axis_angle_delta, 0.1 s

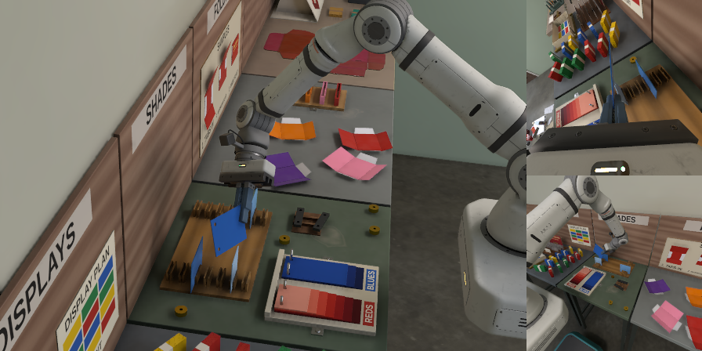R 632 2 144, -2 73 -68, 91 -28 -32, 2. Base. Camera 413 1366 1067, 11 -85 -51, -99 -16 5

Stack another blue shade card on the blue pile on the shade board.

position: -2.6 -0.3 0.2; rotation: 0.46 0.63 -0.63 10.0; gripper: 0.0
base: 0.0 0.0 0.0
